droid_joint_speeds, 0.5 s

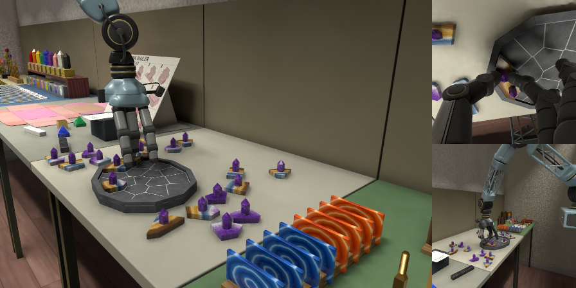R joints -37 54 -34 108 48 34 76, 675 106 912, -1 -4 -100, -23 -97 4, 10, tips 0 -17 175, 30 94 176, 0 16 177, -30 97 176. Torso joints 647. Base. Camera 279 -646 1171, 65 70 -29, 74 -68 1

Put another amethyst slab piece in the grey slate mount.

[0.00, 0.01, 0.01, 0.00, 0.00, -0.01, 0.00, 0.91, 0.000, -0.032, 0.011, 0.000, 0.000, 0.000, 0.000, 0.045, 0.018, 0.000, 0.000, 0.000, 0.000, 0.000, 0.000, 0.000]
